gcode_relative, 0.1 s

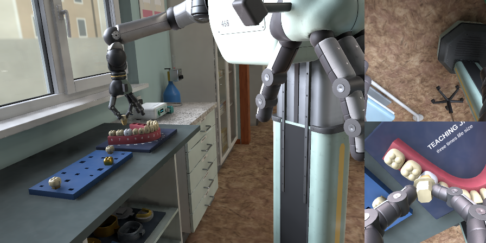R 304 -576 134, 0 -1 -100, -98 -18 0, 14, tips 0 -17 145, 23 82 144, 0 14 146, -23 78 145. L 353 433 313, 0 0 -100, 0 -100 0, 126, tips 0 76 145, 23 -74 147, 0 -74 147, -23 -74 147. Base. Camera 613 668 403, -41 -88 -24, -90 43 -7

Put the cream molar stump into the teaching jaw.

T1 G91 G1 X-20.2 Y-16.0 Z0.5 A-0.1 B0.1 C3.1 S0.3
T2 G91 G1 X-0.2 Y-0.3 Z0.2
